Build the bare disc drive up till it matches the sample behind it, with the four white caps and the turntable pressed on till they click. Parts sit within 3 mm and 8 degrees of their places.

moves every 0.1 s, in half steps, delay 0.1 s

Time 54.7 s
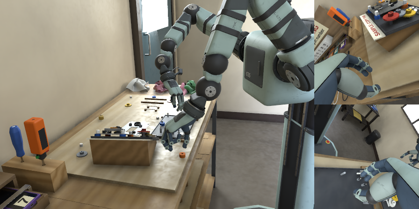C520 R517601520499600502535502406027t512519604i520560606m505559606r492534555e547513585 L511602435503600500600497506032t513483605i520438605m505439605r492466555e558489441

R498478540500536500500 L523556585500504500500e457544518
R498478539500538500500 L524552576e455548518
R498478539500538500500 L521544560500502500500e460546513
R498478539500538500500 L518536545e464542505
R498478539500538500500 L514528531e470536497
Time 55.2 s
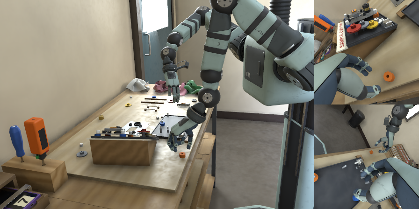C520 R515596532499600501500501400027t512519604i520560606m505559606r492534555e562518598 L516616455503600500600497504033t513483605i520438605m505438605r492466556e547501445

R498478539502536499500 L510518520e479526494
R498480539502536499500e543554537
R498480539500538500500e541574537 L503502501
R498480540500538500500e532580528
R498482540500536500500e528576523
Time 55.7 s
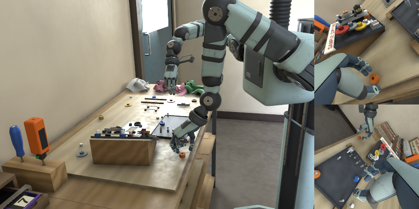C520 R514591542500600501465501406027t512519604i520560606m505559606r492534555e574534608 L517619459503600500600497504033t513483605i520438605m505438605r492466556e545504444

R500484540500536500500
R500482540500538500500
R498482539502538499500e518540503
R498484539503538501500e518526503
R500486540502538499500e520518502
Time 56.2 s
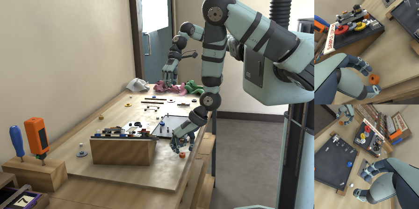C520 R513586554501600500435501424027t512519604i520560606m505559606r492534555e579549610 L517619459503600500600497504033t513483605i520438605m505438605r492466556e545504444

R500486540500538500500e518514503
R498486539500538500500e513506502
R498486539500538500500e513502502
R498486539501536502500e513500502
R499488538501536502500e513498502
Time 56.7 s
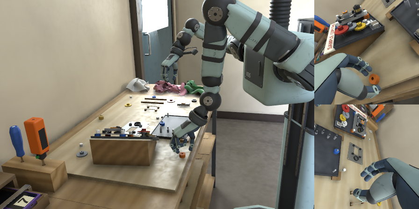C520 R512583565500600500412500452027t512519604i520560606m505559606r492534555e584552610 L517619459503600500600497504033t513483605i520438605m505438605r492466556e545504444

R499486538500538500500e511490503
R499486536500536500500e509482503
R497490530501530502500e509482503
R499492523501524502500e509482501 Le498502501
R501494516500516500500e507488502
